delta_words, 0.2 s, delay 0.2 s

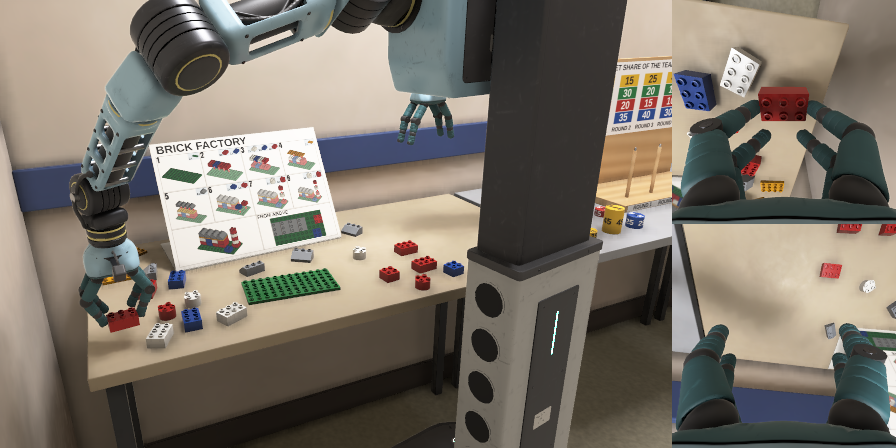R 221 253 1306, 0 100 0, -84 0 -55, 112, tips 19 -66 131, 19 66 131, -19 66 131, -19 -66 131. L -383 450 805, -5 100 8, -86 -1 -51, 43, tips 19 29 131, 19 -30 131, -19 -23 130, -19 23 130. Base. Camera 510, -1 35 94, 100 2 0

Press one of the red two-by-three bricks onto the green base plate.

R right 0 tipaway 0 L right 53 up 23 away 65 cw 16 close 15t500496499i500507498m500500500r500500500 B500500500
